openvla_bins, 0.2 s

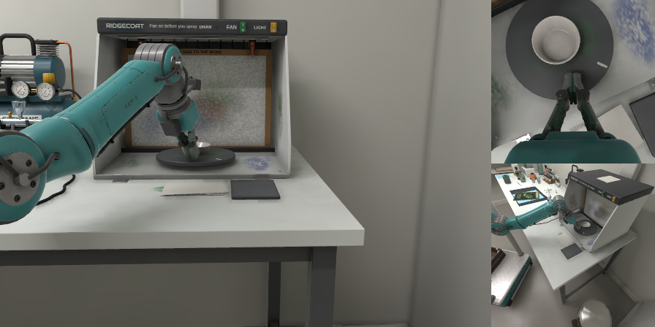R -120 -25 991, 18 69 70, 94 8 -33, 0. Camera 243, 1 -98 -22

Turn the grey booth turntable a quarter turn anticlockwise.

143 128 130 128 128 128 0
